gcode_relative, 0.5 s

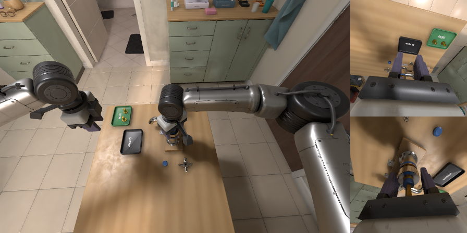R 488 -11 115, 0 0 -100, -58 81 0, 53. L 478 244 206, 0 0 -100, 100 1 0, 28. Base. Camera 231 -4 592, 56 -4 -83, -6 -100 0

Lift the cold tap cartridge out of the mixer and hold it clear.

T1 G91 G1 X-0.2 Y0.1 Z10.2 A0.0 B0.0 C0.0 S50.3
